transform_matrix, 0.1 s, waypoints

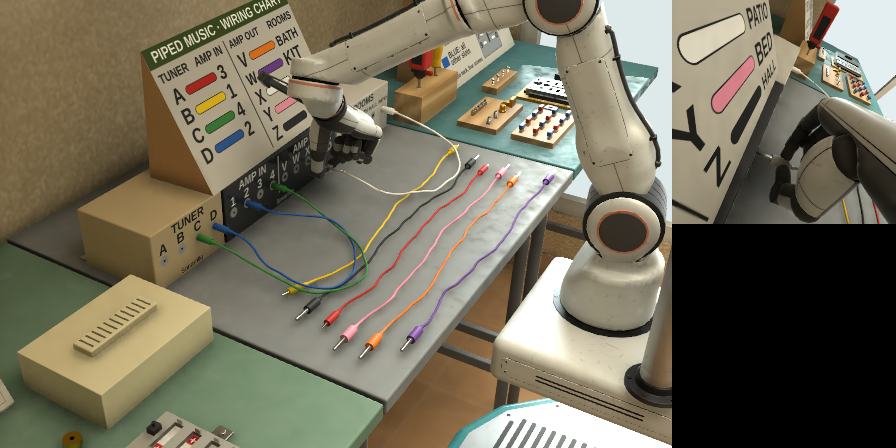R 622 -30 41, 19 -1 -98, -7 -100 0, 0, tips 24 51 154, 26 80 156, 9 64 89, -15 60 80, -31 59 73. Base. Camera -146 1181 800, 45 -73 -52, -85 -53 0
matrix: 0.979 -0.070 0.193 0.622 -0.069 -0.998 -0.010 -0.030 0.193 -0.003 -0.981 0.041; gripper: 0.000; thumb: 0.024 0.051 0.154; index: 0.026 0.080 0.156; middle: 0.009 0.064 0.089; ring: -0.015 0.060 0.080; little: -0.031 0.059 0.073
base: 0.000 0.000 0.000

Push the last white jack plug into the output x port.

matrix: 0.979 -0.066 0.195 0.624 -0.066 -0.998 -0.008 -0.030 0.195 -0.005 -0.981 0.041; thumb: 0.027 0.069 0.145; index: 0.029 0.063 0.146; little: -0.030 0.059 0.073
base: 0.000 0.000 -0.001
